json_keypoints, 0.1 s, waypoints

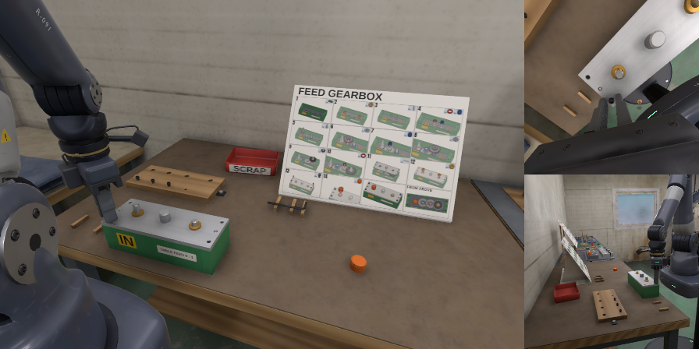R 291 117 81, 0 0 -100, -45 -89 0, 17. Base. Camera -19 -273 394, 85 24 -48, 28 -96 2
{"arm": {"points": [291.4, 116.8, 201.2, 299.6, 133.4, 81.2, 283.2, 100.7, 81.2]}, "base": [0.0, 0.0, 0.000]}

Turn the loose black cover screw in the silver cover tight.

{"arm": {"points": [290.7, 117.0, 201.9, 291.3, 135.6, 81.9, 291.9, 99.0, 81.8]}, "base": [-0.3, 0.1, 0.000]}
